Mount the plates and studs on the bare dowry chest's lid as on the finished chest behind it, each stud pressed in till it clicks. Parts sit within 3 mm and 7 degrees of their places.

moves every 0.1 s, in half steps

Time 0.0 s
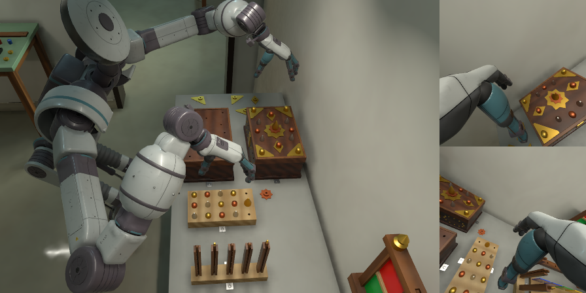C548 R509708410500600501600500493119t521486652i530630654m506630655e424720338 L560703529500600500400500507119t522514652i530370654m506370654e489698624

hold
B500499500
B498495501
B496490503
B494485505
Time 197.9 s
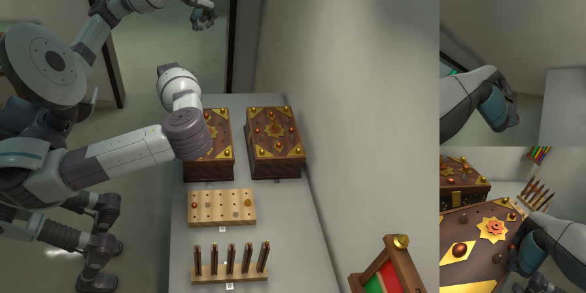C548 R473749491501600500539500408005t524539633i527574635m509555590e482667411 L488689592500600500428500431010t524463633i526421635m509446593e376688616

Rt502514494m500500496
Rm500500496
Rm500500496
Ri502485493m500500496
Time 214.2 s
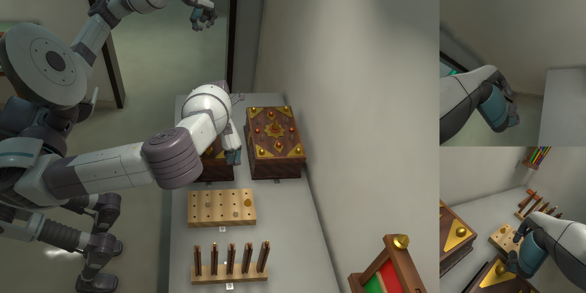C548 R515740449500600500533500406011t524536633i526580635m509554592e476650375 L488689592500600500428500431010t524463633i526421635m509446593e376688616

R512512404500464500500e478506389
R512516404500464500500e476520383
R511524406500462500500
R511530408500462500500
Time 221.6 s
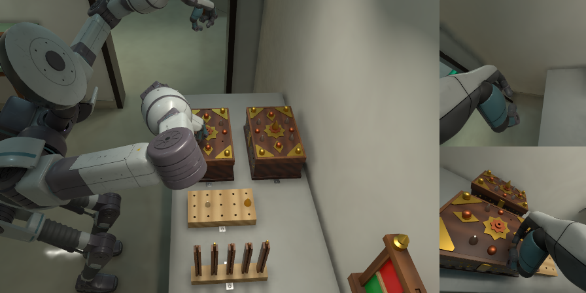C548 R478746478500600500598500480004t524541633i527574635m509556578e478654378 L487689592500600500428500431010t524463633i526421635m509446593e376688616

R500518500t503517492i503484492
R500534500t504525486i505478486m500500501
R500544500i505477486
R500538500t504526485i505476485
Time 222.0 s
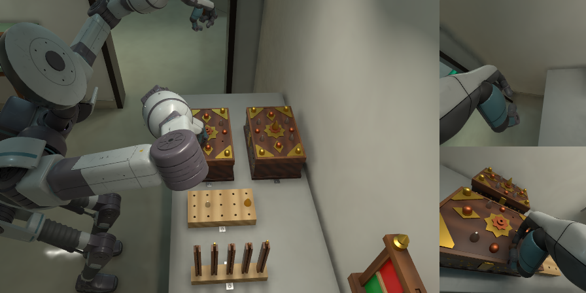C548 R478750478501600501598499480004t524541633i527574635m509556579e480657379 L487689592500600500428500431010t524463633i526421635m509446593e376688616

R500534500i505475485m500500499
R502532500
hold
hold
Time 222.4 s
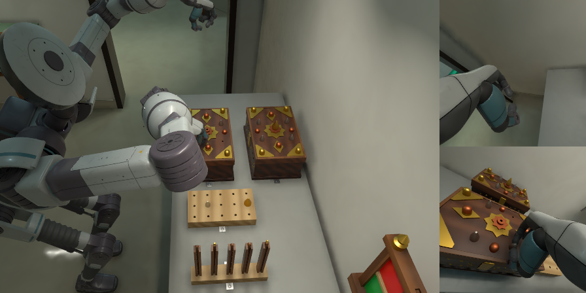C548 R478751478502600501598499479004t524540632i527574635m509556578e480658379 L487689591500600500428500431010t524463633i526421635m509446593e376688616

R502520500
R502508500e498494506
R502502500
R500496502
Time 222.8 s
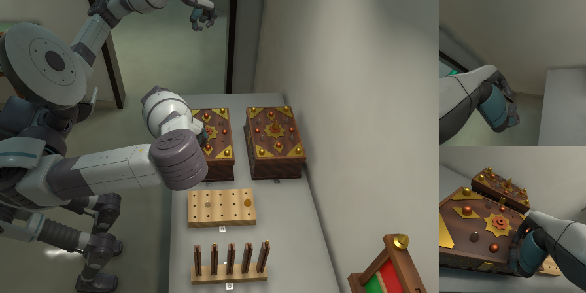C548 R478750478501600501598499479004t524540633i527573635m509556578e479657379 L487689592500600500428500431010t524463633i526421635m509446593e376688616

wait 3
R502498500
hold
hold
Rt501514493i502487493
Rt500500499i500499500
R500500500t500499500i500501500
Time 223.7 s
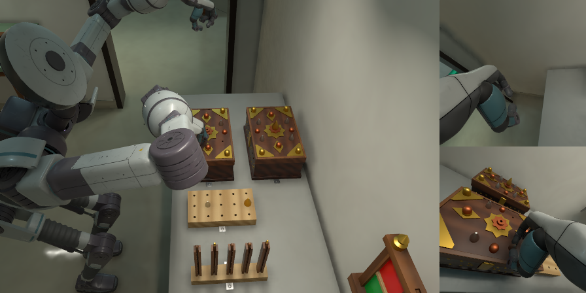C548 R479750478501600500598500480004t524540634i527573636m509556578e479656379 L487689592500600500428500431010t524463633i526421635m509446593e376688616

R500500500
Rt500499500i500501500
Ri500501500
Rt501495499i500505499m500500501
Rt501493500i499509499m500499506
Rt501495500i499507499m500499507
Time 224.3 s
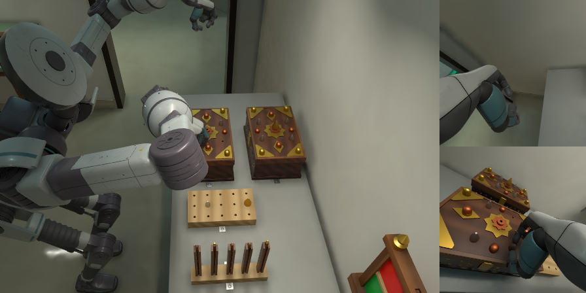C548 R478750478500600500598500480014t525534633i527581635m509555582e479656379 L488689592500600500428500431010t524463633i526421635m509446593e376688616

Rt500499500i499503500m500500507
Rt499502500i499499500m500500507
Rm500500507
R500486500i500499500m500499505
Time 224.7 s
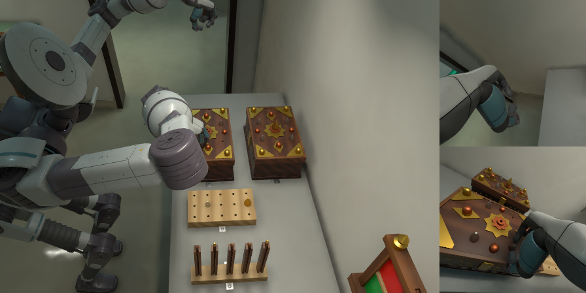C548 R478750478500600500598500480013t524535634i526582635m509555591e479656379 L488689592500600500428500431010t524463633i526421635m509446593e376688616

R500460500m500500503
R504444488500498500500
R509444466m500500501
R516464437500498500500i500499500
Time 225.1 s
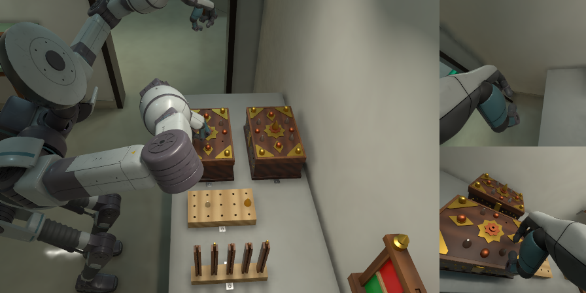C548 R479741475501600500598500480013t524535634i526582635m509555593e477652373 L487689592500600500428500431010t524463633i526421635m509446593e376688616

R525488411500496500500t500502499i500497499m500500499e474498395
R528510397t500501500i500499500m499500500e472514383
R528522393498496500500e468520383
R528530397498496500500m500500501e466528387
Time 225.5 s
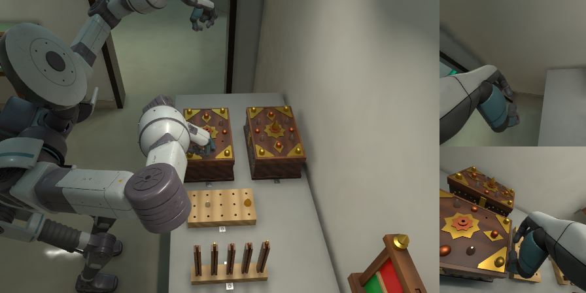C548 R486742453501600500599499484011t524536633i526580635m508554593e471654350 L488689592500600500428500431010t524463633i526421635m509446593e376688616

R528536399500496500500e460532388
R526540401500496500500e458542392
R526544401e456548398
R525554407500498500500e455550406
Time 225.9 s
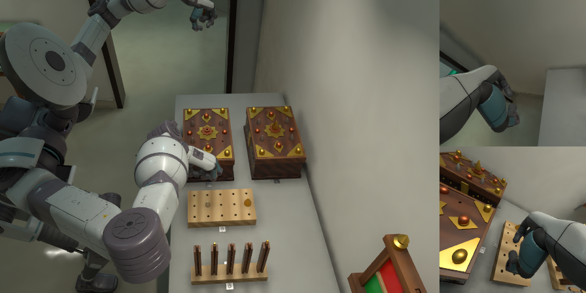C548 R491750432500600500599500486011t524536634i526580635m509554593e462662327 L487689592500600500428500431010t524463633i526421635m509446593e376688616

R523562413500496500500e455552418
R517566429e464550437
R512562452498498500500e481544461
R507546476500498500500e493530484
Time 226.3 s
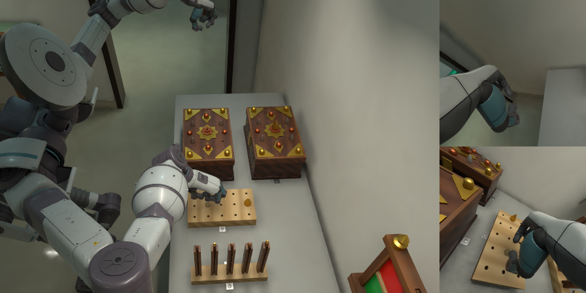C548 R495763420500600500599500488011t524536634i526580635m509554593e455672313 L487689592500600500428500431010t524463633i526421635m509446593e376688616

hold
R500504500
hold
hold
R500500500
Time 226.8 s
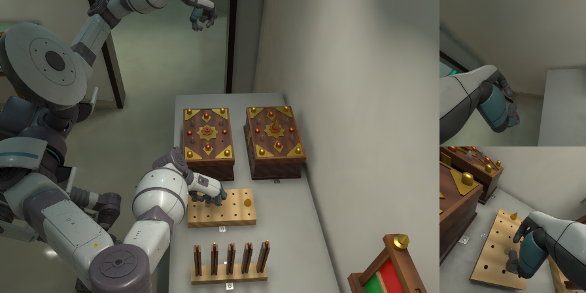C548 R495765419500600500599500488011t524536634i526580635m509554593e455673313 L488689592500600500428500431010t524463633i526421635m509446593e376688616

hold
hold
R500516500
R500532500
R500538500
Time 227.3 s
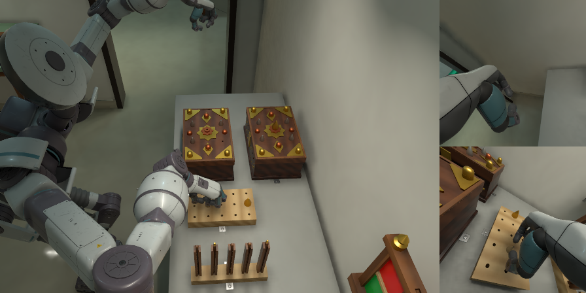C548 R495769419500600500599500488011t524536634i526580635m509554593e455675313 L487689592500600500428500431010t524463633i526421635m509446593e376688616

R500532500
R500520500
hold
hold
R500500498t500501500i500498500
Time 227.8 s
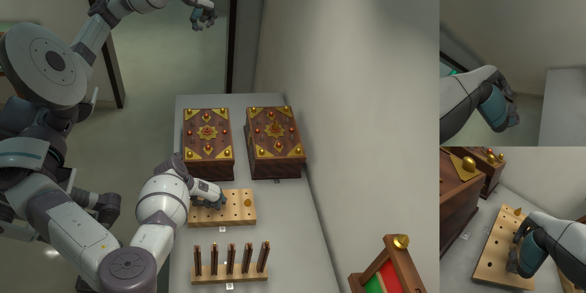C548 R495772419500600500599500488011t524536634i526580635m509554593e457678313 L487689592500600500428500431010t524463633i526421635m509446593e376688616

Rt500505500i500495500
hold
Ri501495500
Rt500498500i500499500
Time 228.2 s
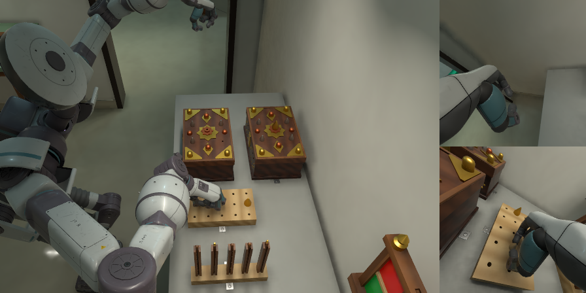C548 R495772419500600501599500488005t524540634i526576636m509554593e456678313 L488689592500600500428500431010t524463633i526421635m509446593e376688616

Rt501502498i501495498m500500498
Rt502508495i502491495m500499496
Rt502513493i503488493
Rt501512494i502490494m500500496
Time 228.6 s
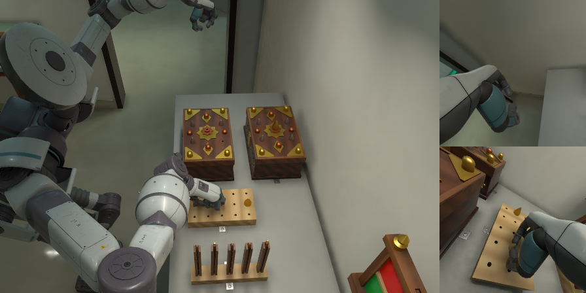C548 R495772419500600500599500488003t525540632i527574635m509554590e456678313 L488689592500600500428500431010t524463633i526421635m509446593e376688616

Rt501513494i502488494m500500496
Rm500500496
Rm500500496
Rm500500496
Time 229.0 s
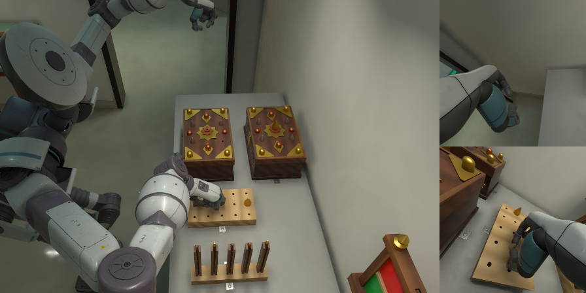C548 R495772419500600500599500488003t524540633i528574635m509554586e456678313 L487689592500600500428500431010t524463633i526421635m509446593e376688616

R500496500
R500476500m500500496
R500450502500498500500e486466493
R502426508500488500500e476454489
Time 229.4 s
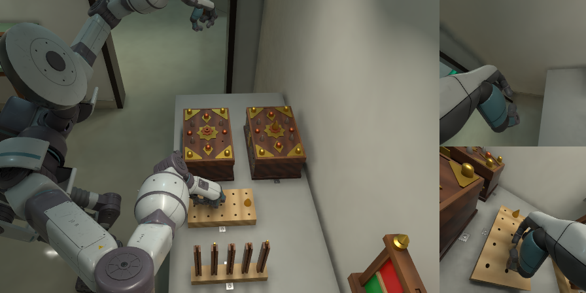C548 R495767419500600501599500489003t524540633i528574635m509554580e455675313 L488689592500600500428500431010t524463633i526421635m509446593e376688616

R503414516498476500500m500502498e471454481
R509414532500466500500e477474485
R514416549500462500500e492492496
R518428567500460500500e509486516
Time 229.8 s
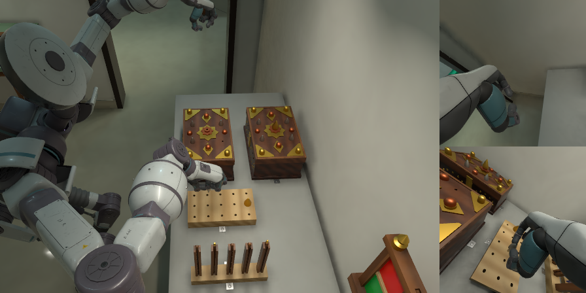C548 R496750425500600500599500510004t524540633i528574635m509556578e451669310 L487689592500600500428500431010t524463633i526421635m509446593e376688616

R521440581500460500500e523472535
R523452589502460500500e530474547
R523460595502462500500e536478551
R522472597502462500500e540482558
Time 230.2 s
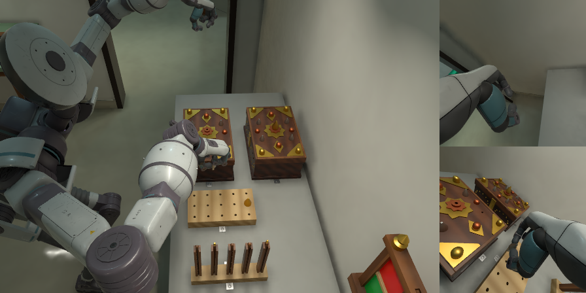C548 R501739443500600499592500538004t524540633i528574635m509556578e457664320 L487689592500600500428500431010t524463633i526421635m509446593e376688616

R524478599502462500500t503513494
R524488599502460500500
R524496601502460500500
R524506601502462500500e545510572
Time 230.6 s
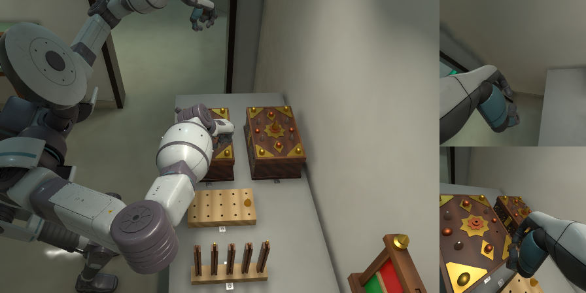C548 R505735464500600499578500563004t525540633i528574635m509556578e467663334 L487689592500600500428500431010t524463633i526421635m509446593e376688616

R524514597502462500500e543514574
R519526577502468498500e536524557
R514532553502476498500e527528539
R507524524502486500500
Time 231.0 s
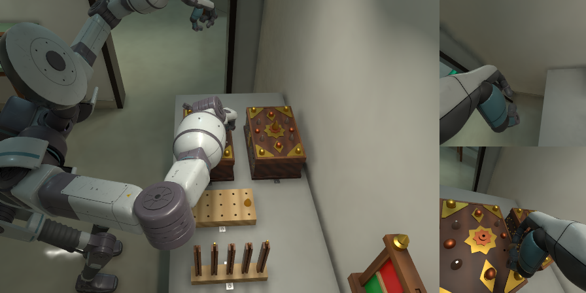C548 R509740480500600500561500579004t525540633i528574635m509556578e474666347 L488690592500600500428500431010t524463633i526421635m509446593e376688616

hold
hold
R498502500
hold
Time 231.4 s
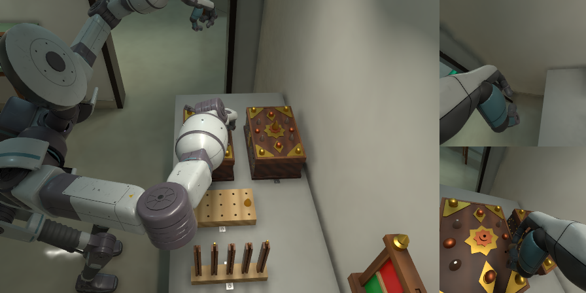C548 R509741481500600500560500580004t525540633i528574635m509556578e475667347 L487689592500600500428500431010t524463633i526421635m509446593e376689616

hold
hold
hold
R500508500
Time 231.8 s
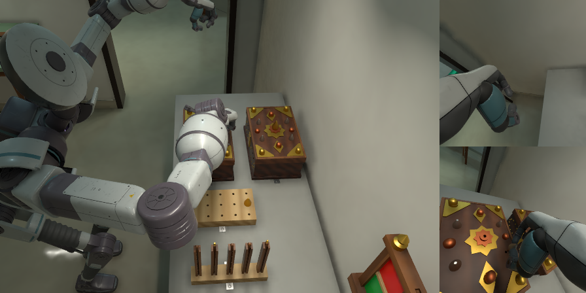C548 R509741481500600500560500580004t525540633i528574635m509556578e475667347 L488689592500600500428500431010t524463633i526421635m509446593e376689616

R500518500
R500524500
R500520500
R500512500
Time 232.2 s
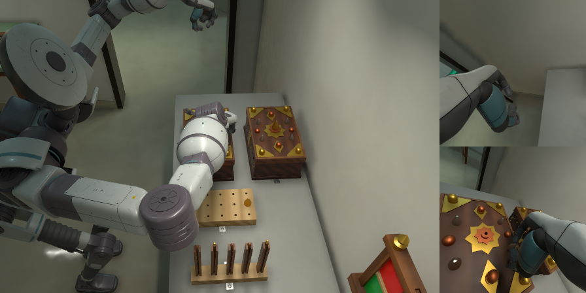C548 R509745481500600500560500580004t525540633i528574635m509556578e476670347 L488689592500600500428500431010t524463633i526421635m509446593e376689616

hold
hold
hold
R498516500t504520490i503482490m500500501
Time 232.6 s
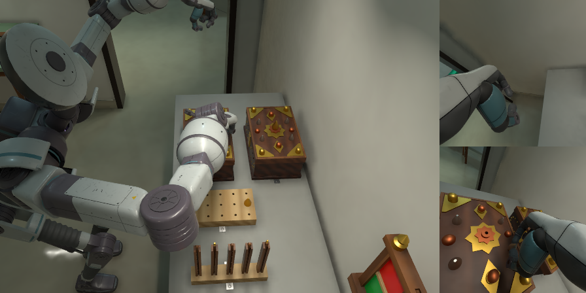C548 R509746481500600500560500580004t525540633i528574635m509556578e476670347 L488689592500600500428500431010t524463633i526421635m509446593e376689616

R498534500t504524488i503478487
R498544500t504525487i505477487e506516502
R498540500t504525486i505476486
R498532500t503525486i505475485m500500499
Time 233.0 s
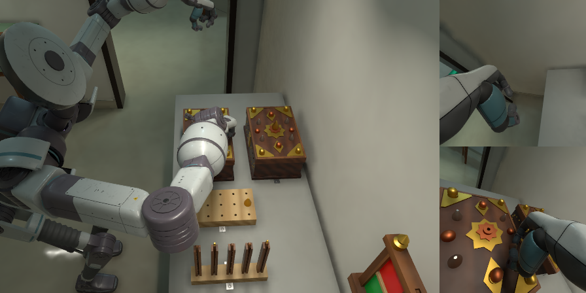C548 R509750481501600501560499580004t525541632i527575635m509556579e476672348 L487689591500600500428500431010t524463633i526421635m509446593e376688616

hold
hold
hold
R498520498
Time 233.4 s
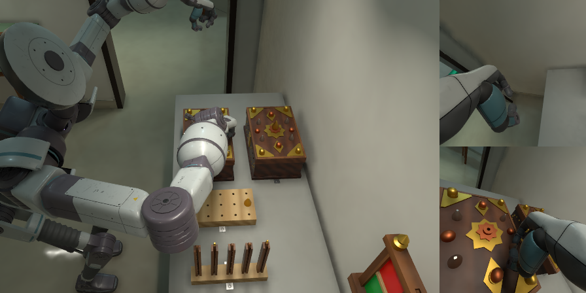C548 R509750481500600501560499580004t524541632i527574635m509556578e476672348 L487689592500600500428500431010t524463633i526421635m509446593e376688616

R498510498
R498502500
R498496500
R498496500
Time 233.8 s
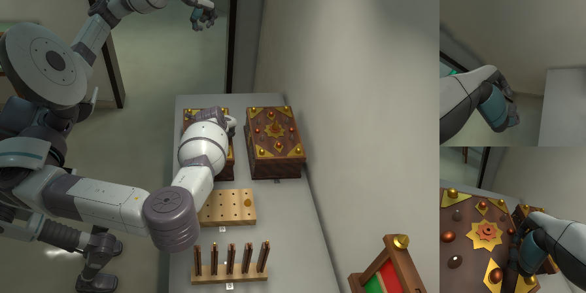C548 R509750481500600501560500580003t524541634i527574636m509556578e476672348 L488689592500600500428500431010t524463633i526421635m509446593e376688616

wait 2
Rt502513493i503487493
Rt500499500i500499500
Ri500501500
R498500500t500499500
Rt500499500i500501500
Rt500498500
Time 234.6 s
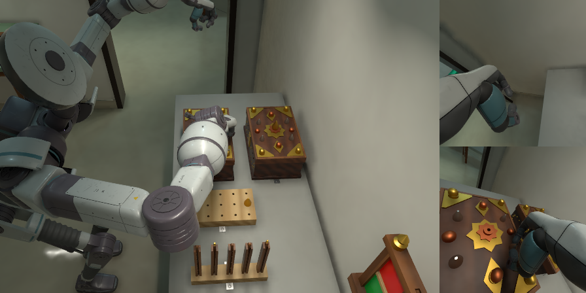C548 R509749481500600500560500580006t524540634i527576636m509556578e476672348 L487689592500600500428500431010t524463633i526421635m509446593e376688616

Rt500494500i499505499m500500501
Rt500494500i499507499m500499506
Rt500497500i499507499m500500507
Ri500502500m500500507
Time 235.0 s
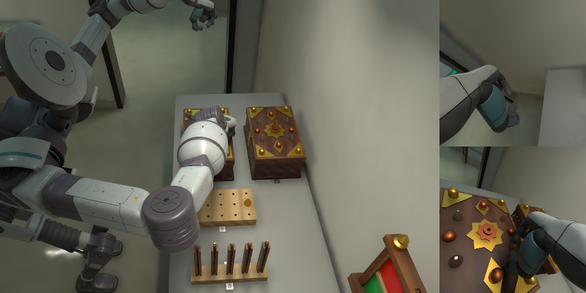C548 R509750481500600500560500580014t524534633i526582635m509555583e476672348 L487689592500600500428500431010t524463633i526421635m509446593e376688616

Rm500500507
Rm500499506
R500484500m500499505
R500460500m500499503
